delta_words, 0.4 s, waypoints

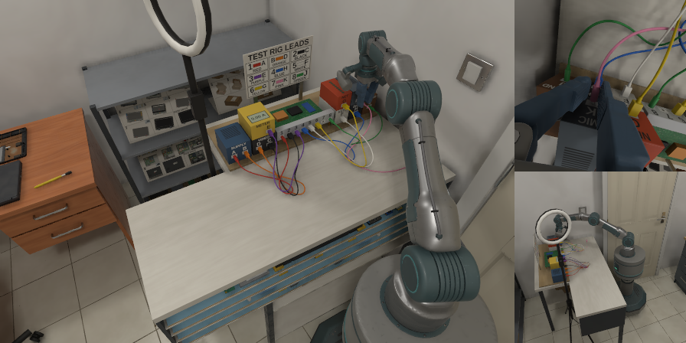R 366 767 1062, 4 100 4, -90 5 -42, 17. Base. Camera 873, -4 73 68, 100 6 0

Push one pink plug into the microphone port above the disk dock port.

R right 3 down 6 near 6 tipaway 2 tipleft 1 B500500500
